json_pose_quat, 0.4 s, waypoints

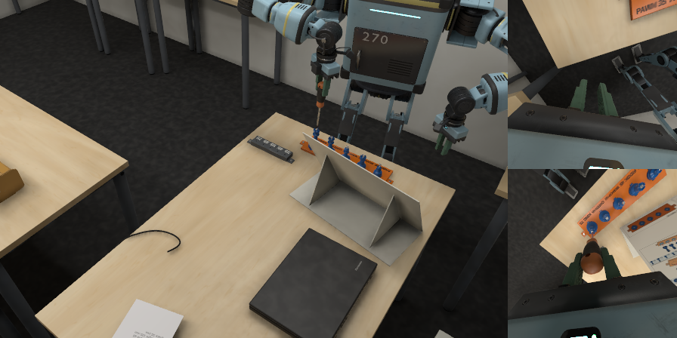R 351 -174 1016, 0 0 -100, 68 74 0, 33. L 328 277 866, 0 0 -100, -71 -71 1, 21. Base. Camera 1688 98 1898, -67 -27 -69, -37 93 0
{"right": {"position": [0.351, -0.174, 1.016], "rotation": [0.003, 0.363, 0.932, 0.000], "gripper": 0.033}, "left": {"position": [0.328, 0.277, 0.866], "rotation": [0.003, 0.924, -0.382, -0.001], "gripper": 0.021}, "base": [0.000, 0.000, 0.000]}

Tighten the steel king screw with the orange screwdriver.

{"right": {"position": [0.351, -0.175, 1.016], "rotation": [0.003, -0.085, 0.996, 0.002], "gripper": 0.000}, "left": {"position": [0.328, 0.277, 0.865]}}
